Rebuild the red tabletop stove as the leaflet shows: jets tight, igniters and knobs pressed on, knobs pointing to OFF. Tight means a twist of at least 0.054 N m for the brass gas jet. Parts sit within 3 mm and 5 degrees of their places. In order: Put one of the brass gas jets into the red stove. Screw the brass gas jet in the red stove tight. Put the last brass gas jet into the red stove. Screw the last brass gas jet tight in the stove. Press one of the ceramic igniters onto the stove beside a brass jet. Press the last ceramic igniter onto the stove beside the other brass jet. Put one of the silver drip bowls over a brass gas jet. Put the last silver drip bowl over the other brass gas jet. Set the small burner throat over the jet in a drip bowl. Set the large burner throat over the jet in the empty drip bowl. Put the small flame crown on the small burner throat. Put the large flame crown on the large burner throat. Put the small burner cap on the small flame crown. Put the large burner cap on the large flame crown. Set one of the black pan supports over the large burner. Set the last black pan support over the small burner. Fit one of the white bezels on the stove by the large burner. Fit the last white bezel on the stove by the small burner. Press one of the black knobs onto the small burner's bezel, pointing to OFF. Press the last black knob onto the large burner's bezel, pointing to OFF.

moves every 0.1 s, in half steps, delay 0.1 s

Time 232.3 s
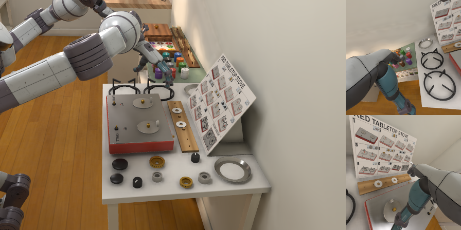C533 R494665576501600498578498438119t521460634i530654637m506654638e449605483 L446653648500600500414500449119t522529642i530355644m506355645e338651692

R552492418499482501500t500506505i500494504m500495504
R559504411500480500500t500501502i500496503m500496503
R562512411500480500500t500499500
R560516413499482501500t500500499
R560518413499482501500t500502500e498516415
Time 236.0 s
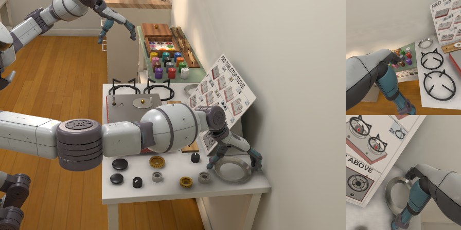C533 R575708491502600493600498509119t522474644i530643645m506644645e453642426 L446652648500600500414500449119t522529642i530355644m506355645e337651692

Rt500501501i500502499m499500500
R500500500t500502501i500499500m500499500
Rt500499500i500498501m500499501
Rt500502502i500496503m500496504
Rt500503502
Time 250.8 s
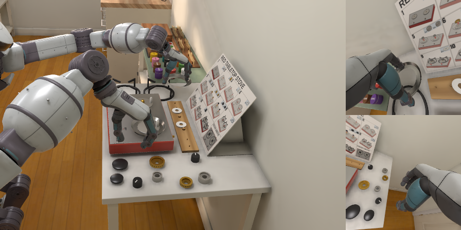C533 R485653452500600501599500484052t522522654i533594655m509593654e399640365 L520686623499600507414503449111t522512652i529390658m505370654e401661663

Rt500498500i500499500m500499500 L433476420e500490500
Rt500503499i500496499m500498499 L433480417e504492496
Rt500502500i500499500m500499500 L434484413e509494492
Rt500503500i500499500 L437486413e516494487
Rm500501500 L439492412e520496483
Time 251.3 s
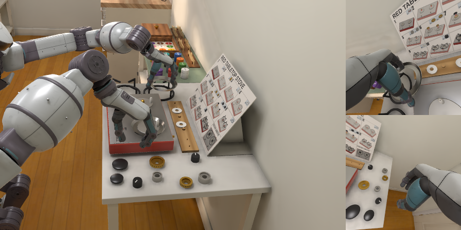C533 R485653452500600500599500484045t522525653i533591655m509590654e399639365 L501681599499600507414503449111t522512653i529391656m505370654e401659663

L440494410e521478482
L443496410e517442483
L446504416t498488503e514436486
L457508433e511446486
L471514456e507464490
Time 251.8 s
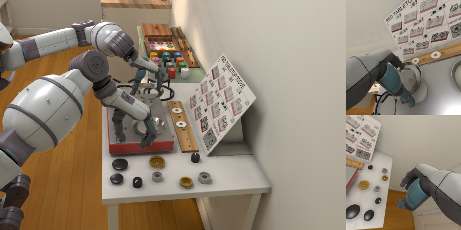C533 R485653452500600500599500484045t522525654i533590655m509591654e400640365 L486681578499600507414503449105t521508653i529391656m505376654e405648659

L486510477t500488503i500501500e506482492
L494510491t501492501i500503500m500504500e503498497
Lt500509498i501496499m500501500
Lt500508497i501498499m500504500
Lt500506498i500500499m500505500
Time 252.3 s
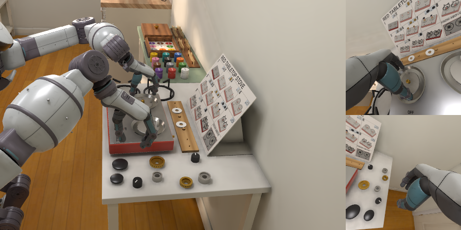C533 R485653452500600500599500484045t522525654i533590655m509591654e400640365 L484683575498600507414502449096t521504654i530389655m506386654e406646658

Lt500500499i500503500
Lt500497499i500505500m500505500
Li500505500m500505500
Lt500496500i500504500m500505500
Lt500494500i500505500m500505500
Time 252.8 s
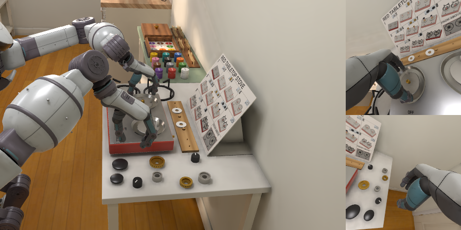C533 R485653452500600500599500484045t522525654i533590655m509591654e399640365 L484683575498600507414502449086t521501653i530395655m506393654e406646658

Lt500494500i500505500m500505500
Lt500495500i500505500m500505500
Lt500495500i500505500m500505500
Lt500494500i500505500m500505500
Lt500494500i500505500m500505500
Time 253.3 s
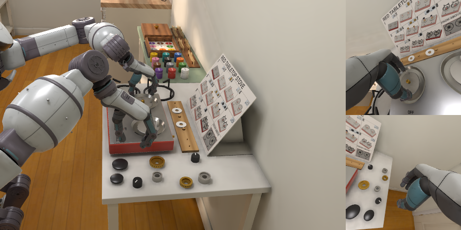C533 R485653452500600500599500484045t522525654i533590655m509591654e399640365 L484683575498600507414502449071t521493653i530403655m506401655e406646658

Lt500494500i500505500m500505500
Lt500494500i500505500m500505500
Lt500494500i500505500m500505500
Lt500495500i500505500m500505500
Lt500495500i500505500m500505500
